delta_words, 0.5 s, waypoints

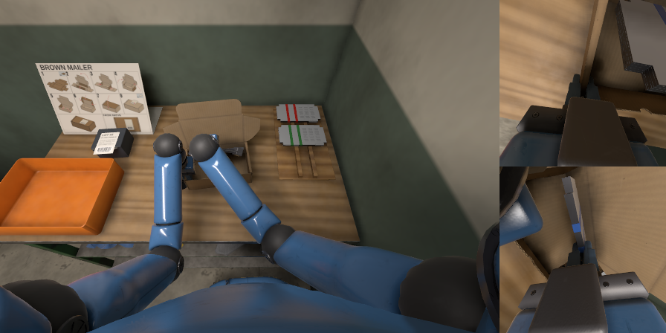R -125 618 483, -1 81 59, -10 -58 81, 10. L -238 694 409, -2 99 10, 99 0 14, 13. Base. Head -3 56. Camera 1564, 0 83 56, 100 0 0

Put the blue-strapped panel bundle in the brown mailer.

R right 1 down 31 away 1 tipaway 1 close 10 L right 0 tipaway 0 close 13 B500500500
